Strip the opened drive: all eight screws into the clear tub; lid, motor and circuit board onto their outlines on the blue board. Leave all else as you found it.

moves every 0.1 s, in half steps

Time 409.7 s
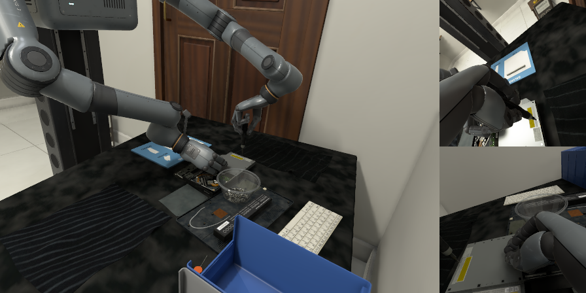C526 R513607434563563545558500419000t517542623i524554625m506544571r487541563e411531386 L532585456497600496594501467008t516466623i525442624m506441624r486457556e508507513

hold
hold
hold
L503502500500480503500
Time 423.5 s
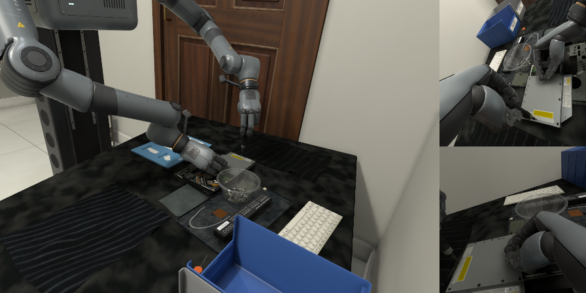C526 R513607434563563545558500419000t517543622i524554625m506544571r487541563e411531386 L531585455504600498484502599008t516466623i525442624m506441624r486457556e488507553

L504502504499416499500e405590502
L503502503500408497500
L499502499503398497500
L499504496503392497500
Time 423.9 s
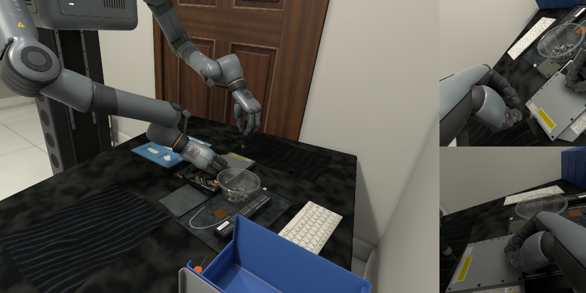C526 R513607434563563545558500419000t517543622i524554625m506544571r487541563e411531386 L532585455504600501424502565008t516466623i525442624m506441624r486457556e466528548

L500504494501388496500
L499504496503388497500
L500504497501388499500
L500506497503388500500e502526390
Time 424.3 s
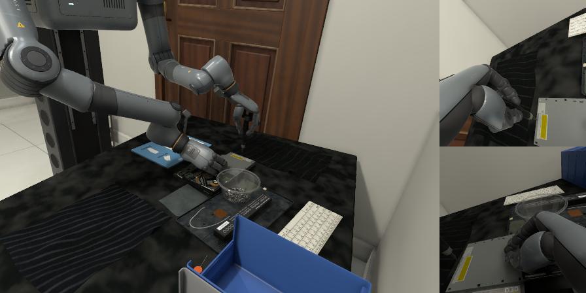C526 R513607434563563545558500419000t517543622i524554625m506544571r487541563e411531386 L532584454502600503400503497008t516466623i525442624m506441624r486457556e450543523

L500506497503390500500e544508412
L503500500504404499500e556498429
L503494500503430500500e539496443
L503492500503482500500
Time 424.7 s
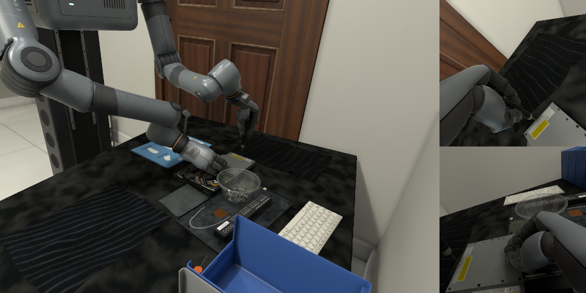C526 R513607434563563545558500419000t517543622i524554625m506544571r487541563e410531386 L532584454499600504426502433008t516466623i525442624m506441624r486457556e459544507

L501494499503552503500e496498547
L501496501501596504500
L500498500500610506500
L500498497500612506500e521462619
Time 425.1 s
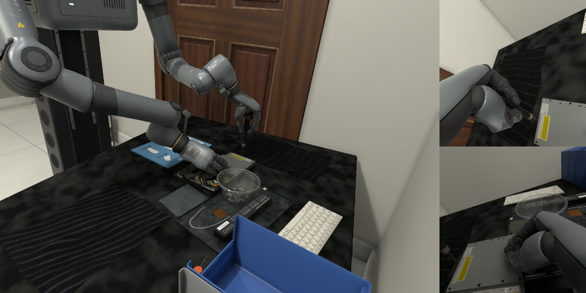C526 R513607434563563545558500419000t517543622i524554625m506544571r487541563e411531386 L533583454500600507400500495008t516466623i525442624m506441624r486457556e459542523

L500498494499614504500
L499498499496614504500
L500496503494614506500e566414598
L501496504496606504500
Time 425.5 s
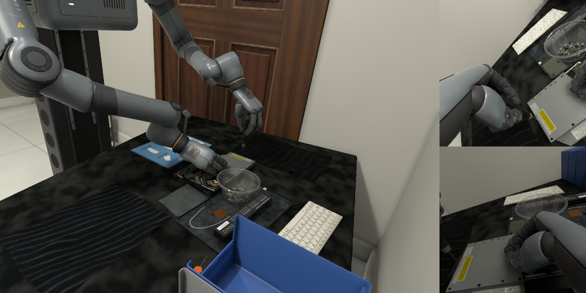C526 R513607435563563545558500419000t517543622i524554625m506544571r487541563e411531386 L532583454502600505430498572008t516466623i525442624m506441624r486457556e469528546

L506496506494596503500
L507496504496588504500
L504496499496586504500
L498496490496586504500
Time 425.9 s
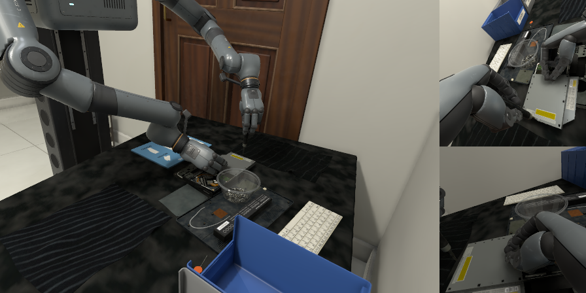C526 R513607434563563545558500419000t517543622i524554625m506544571r487541563e411531386 L533584454502600501490499599008t516466623i525442624m506441624r486457556e489506552

L497496492496586504500
L497496497496588504500
L499498501494592506500
L501500504494602506500
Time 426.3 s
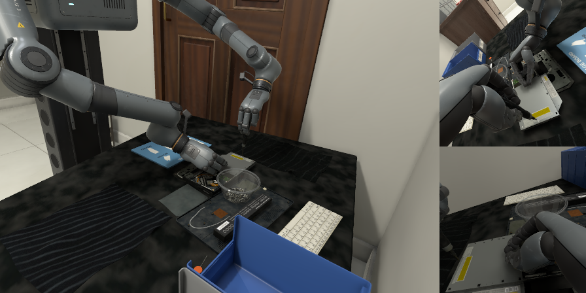C526 R513607434563563545558500419000t517543622i524554625m506544571r487541563e411531386 L532584454500600498554502584008t516466623i525442624m506441624r486457556e499503542

L503500506494610506500
L504500504494612503500
L504498501496612501500e537500402
L503498500497612500500
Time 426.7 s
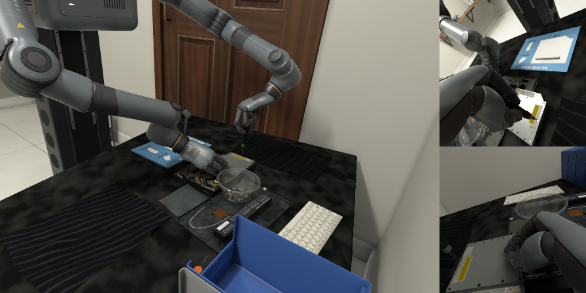C526 R513607435563563545558500419000t517543622i524554625m506544571r487541563e411531386 L533584456496600496599504516008t516466623i525442624m506441624r486457556e507506523

L503498500496606499500e522490421
L499502501499576499500
L499504501500546497500
L499506501500520497500
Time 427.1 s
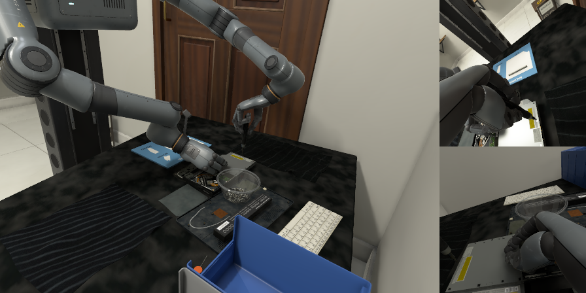C526 R513607434563563545558500419000t517542622i524554625m506544571r487541563e411531386 L533585456496600497595503468008t516466623i525442624m506441624r486457556e509505512

hold
L500502500500500500500
hold
L499500499
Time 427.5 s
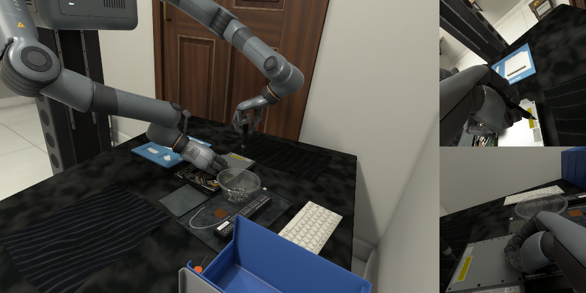C526 R513607434563563545558500419000t517542622i524554625m506544571r487541563e411531386 L533585456496600497594503467008t516466623i525442624m506441624r486457556e509505511

hold
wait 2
L501498499
L501496499
L501498499
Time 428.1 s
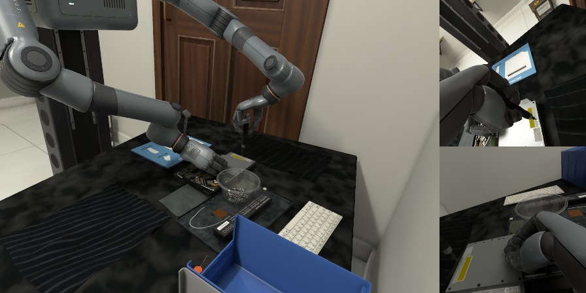C526 R513607434563563545558500419000t517542622i524554625m506544571r487541563e411531386 L533585455496600497594503467008t516466623i525442624m506441624r486457556e509505511

L501502499
hold
L500502500
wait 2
L500498500
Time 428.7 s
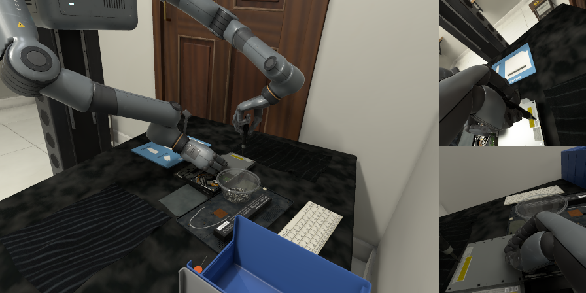C526 R513607434563563545558500419000t517542622i524554625m506544571r487541563e411531386 L533585455496600497594503467008t516466623i525442624m506441624r486457556e509505511

L500496500
L500498500
L500502500
hold
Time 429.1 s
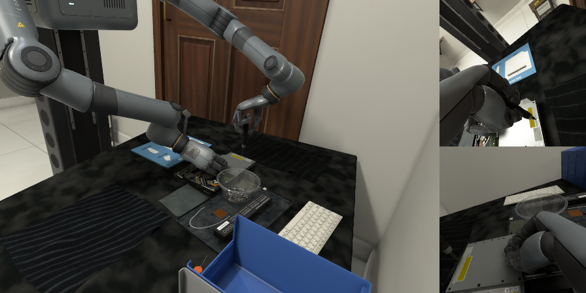C526 R513607434563563545558500419000t517542622i524554625m506544571r487541563e411531386 L533585455496600497594503467008t516466623i525442624m506441624r486457556e509505511

hold
hold
L500502503500480500500
L499504504499458501500
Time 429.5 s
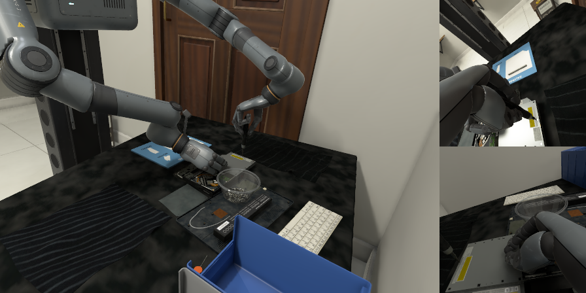C526 R513607434563563545558500419000t517542622i524554625m506544571r487541563e411531386 L533586455496600497596503472008t516466623i525442624m506441624r486457556e509505512

L499502504497428500500
L496500501499404499500
L496500504500392500500e474492598
L494500500500388500500
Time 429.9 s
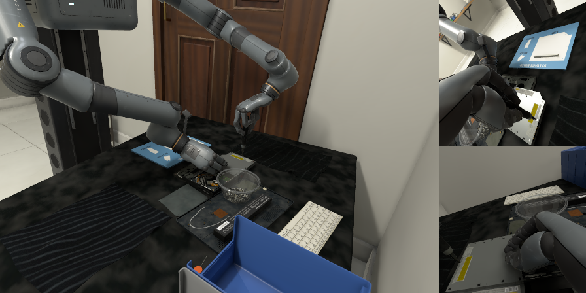C526 R513607434563563545558500419000t517543622i524554625m506544571r487541563e411531386 L532586456500600494593502537008t516466623i525442624m506441624r486457556e505505528

L494500497500388500500
L494500497500390500500
L496500496499400499500
L494500494500412497500
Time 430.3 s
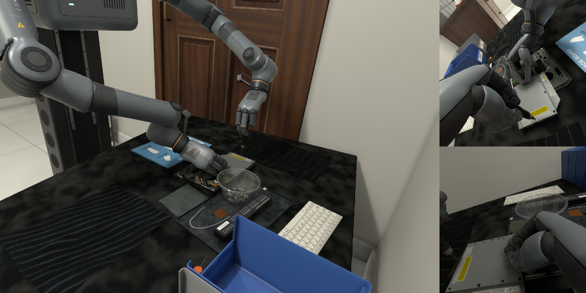C526 R513607435563563545558500419000t517543622i524554625m506544571r487541563e411531386 L531585455504600496538502593008t516466623i525442624m506441624r486457556e497501546

L499500496499418499500e466494543
L501500499499424499500e452526534
L503500500499426499500
L504500501499422499500e414588513
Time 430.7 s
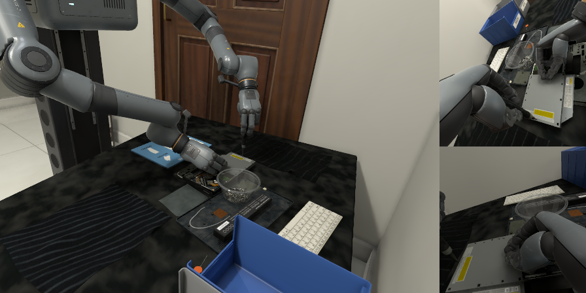C526 R513607434563563545558500419000t517542623i524554625m506544571r487541563e411531386 L531585455505600499487502599008t516466623i525442624m506441624r486457556e488505554

L503502503500414497500
L500502500500402497500
L499502496501392496500
L500500494503388497500
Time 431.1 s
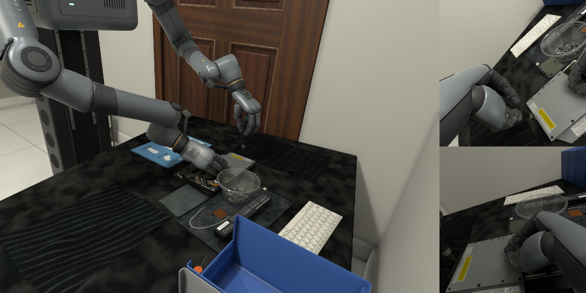C526 R513607435563563545558500419000t517542622i524554625m506544571r487541563e411531386 L532585455504600502421502561008t516466623i525442624m506441624r486457556e464530546

L500500494503388497500
L500500494503388497500e456558376
L500500494503388497500
L499502496501388499500e505524378
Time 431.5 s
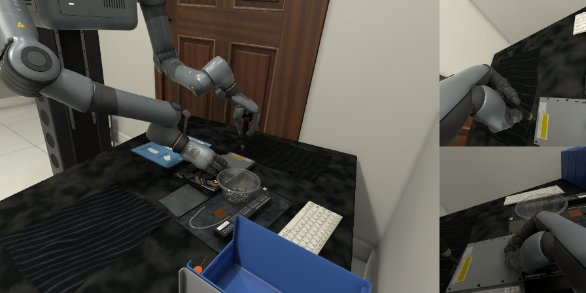C526 R513607434563563545558500419000t517542622i524554625m506544571r487541563e411531386 L532585454501600505402502482008t516466623i525442624m506441624r486457556e454543521

L500498497501398499500e535506405
L503492500504424499500
L504488499503468500500
L501492496503538503500
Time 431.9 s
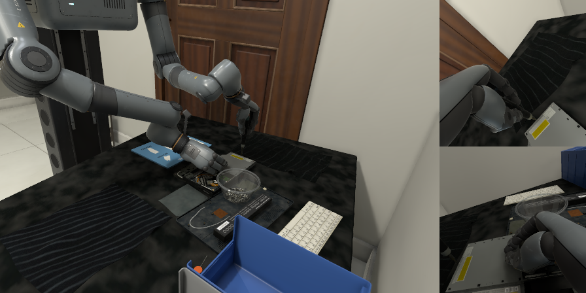C526 R513607434563563545558500419000t517542622i524554625m506544571r487541563e410531386 L532584454499600505425503434008t516466623i525442624m506441624r486457556e458544506

L501496496503592506500
L501498499501610507500
L501498499499614507500
L500498497499616507500e528456617
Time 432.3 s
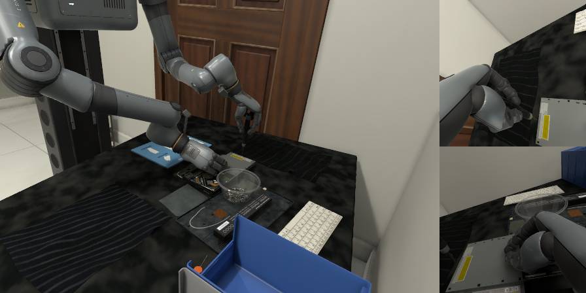C526 R513607434563563545558500419000t517543622i524554625m506544571r487541563e411531386 L533583454500600508400499503008t516466623i525442624m506441624r486457556e459541527

L500498497496614507500
L499498501494612506500e560422601
L501496504493610504500
L506498506493600504500
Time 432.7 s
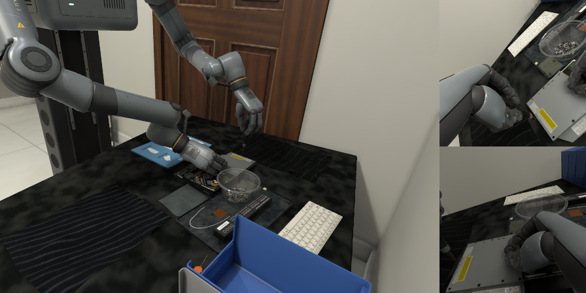C526 R513607434563563545558500419000t517543622i524554625m506544571r487541563e411531386 L533583454502600506436497577008t516466623i525442624m506441624r486457556e473525548

L509496506493590504500
L503496500494588506500
L496496490496590504500e578434478
L494498492496592504500e556472460
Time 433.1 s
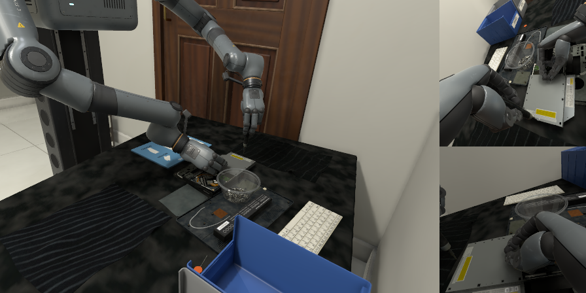C526 R513607434563563545558500419000t517542622i524554625m506544571r487541563e411531386 L533584454502600502498498600008t516466623i525442624m506441624r486457556e491506550

L494498497494596506500
L499498501492600506500
L504498504493606504500
L506500506494610506500
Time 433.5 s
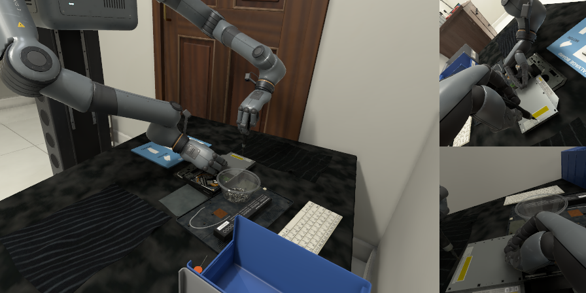C526 R513607434563563545558500419000t517543622i524554625m506544571r487541563e411531386 L532584454499600498558502581008t516466623i525442624m506441624r486457556e500507537

L504500504496614504500
L501500501494614503500e540490402
L501498501494614500500
L500498503496598499500
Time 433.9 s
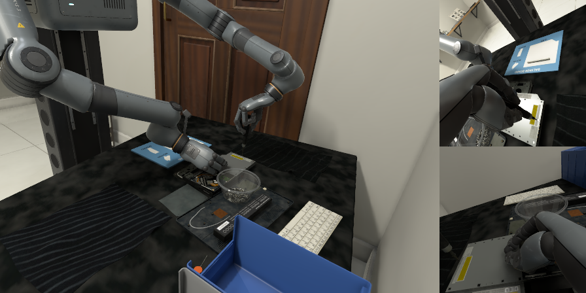C526 R513607434563563545558500419000t517543622i524554625m506544571r487541563e410531386 L533584455495600496600505500008t516466623i525442624m506441624r486457556e508507517

L499502501497568497500
L499506501499536496500
L499504501
L499502501
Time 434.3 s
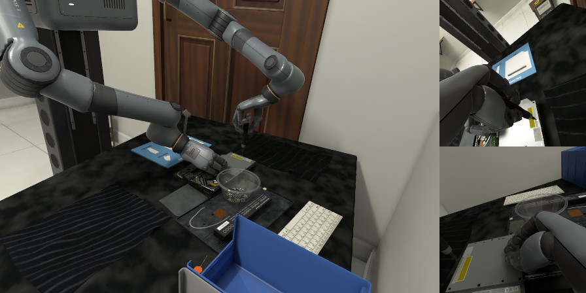C526 R513607434563563545558500419000t517543622i524554625m506544571r487541563e410531386 L533585456496600496594503467008t516466623i525442624m506441624r486457556e509507512

hold
L500502500500500500500
hold
hold
hold
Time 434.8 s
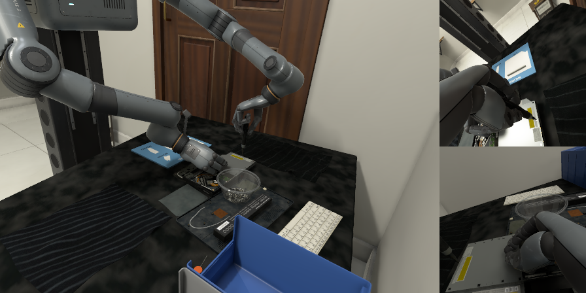C526 R513607434563563545558500419000t517543622i524554625m506544571r487541563e411531386 L533585456496600496594503467008t516466623i525442624m506441624r486457556e508507512

L500496497
hold
hold
L500502500
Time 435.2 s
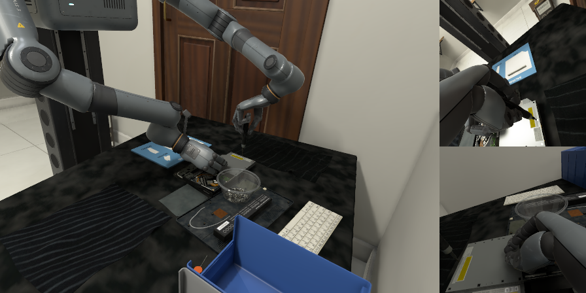C526 R513607434563563545558500419000t517542622i524554625m506544571r487541563e411531386 L533585456496600496594503467008t516466623i525442624m506441624r486457556e509507512

hold
L500502500
hold
hold
L500498500
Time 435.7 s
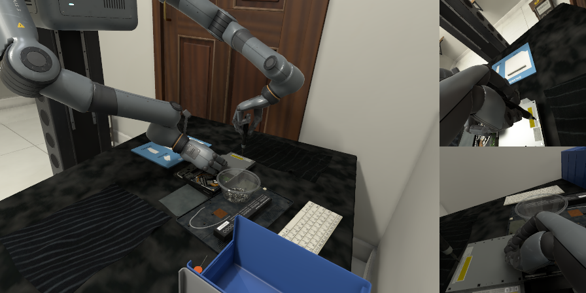C526 R513607434563563545558500419000t517542622i524554625m506544571r487541563e411531386 L533585456496600496594503467008t516466623i525442624m506441624r486457556e508507512

L500496500
L500498500
L500502500
hold
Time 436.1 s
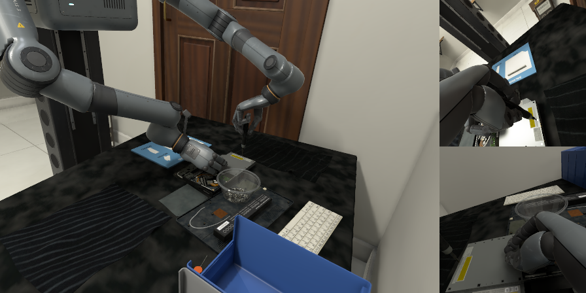C526 R513607434563563545558500419000t517542622i524554625m506544571r487541563e411531386 L533585456496600496594503467008t516466623i525442624m506441624r486457556e508507512

Lt504465483m500520488
hold
hold
L500498500
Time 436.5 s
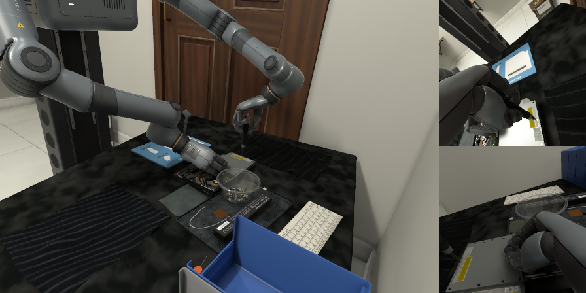C526 R513607434563563545558500419000t517542622i524554625m506544571r487541563e411531386 L533585456496600496594503467008t516466623i524442624m506441624r486457556e508507512

L503496500
L503498500
L500502500
hold
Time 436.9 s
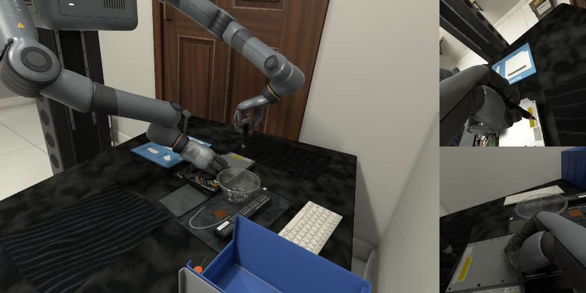C526 R513607434563563545558500419000t517543622i524554625m506544571r487541563e411531386 L533585456496600496594503467008t516466623i524442624m506441624r486457556e509507512

L500502500
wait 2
L500498500
L500496500
L500498500
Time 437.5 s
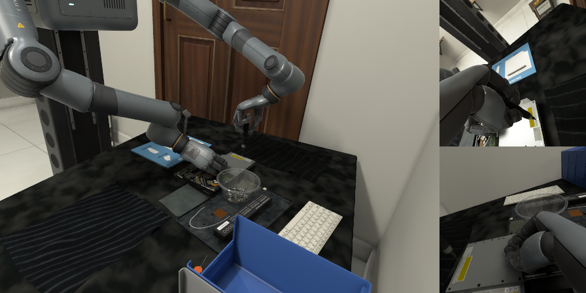C526 R513607434563563545558500419000t517542622i524554625m506544571r487541563e411531386 L533585456496600496594503467008t516466623i524442624m506441624r486457556e509507512

L500502500
hold
hold
hold
L499498501
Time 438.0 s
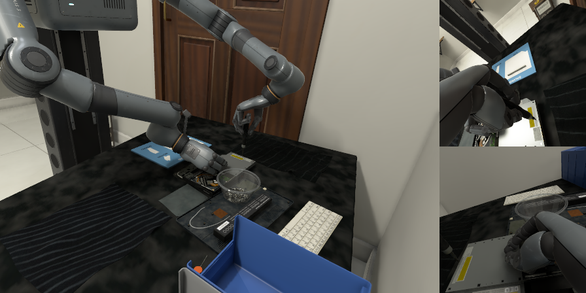C526 R513607434563563545558500419000t517542622i524554625m506544571r487541563e411531386 L533585456496600496594503467008t516466623i524442624m506441624r486457556e509507512

hold
hold
L500502500
hold
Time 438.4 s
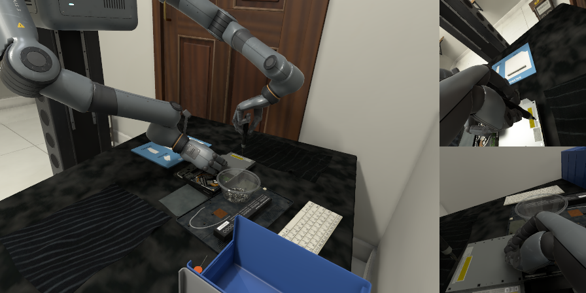C526 R513607434563563545558500419000t517542622i524554625m506544571r487541563e411531386 L533585456496600496594503467008t516466623i524442624m506441624r486457556e508507512

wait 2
L501498499
L501496499
L500498500
L500502500
